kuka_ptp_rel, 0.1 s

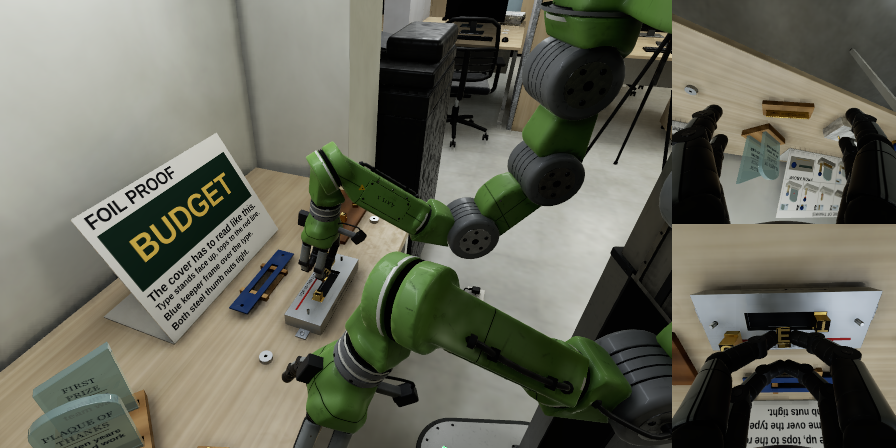R joints -4 -2 33 93 108 157 43, 499 -183 893, 13 -5 -99, 33 94 -1, 9, tips 19 -12 145, 18 13 146, -18 5 145, -18 -5 145. L joints 4 -44 80 89 140 119 49, 481 228 985, 47 3 -88, -7 100 0, 126, tips 18 74 147, 18 -74 147, -18 -74 147, -18 74 147. Torso joints 713. Base. Camera 415 487 1478, 5 -82 -57, -100 -6 -1

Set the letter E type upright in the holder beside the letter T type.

R: PTP_REL {A1 0.87, A2 0.55, A3 6.02, A4 -10.26, A5 1.14, A6 0.39, A7 -0.83}
R: GRIP(0.0)
L: PTP_REL {A1 0.02, A2 -0.06, A3 0.00, A4 0.07, A5 0.02, A6 0.00, A7 -0.02}
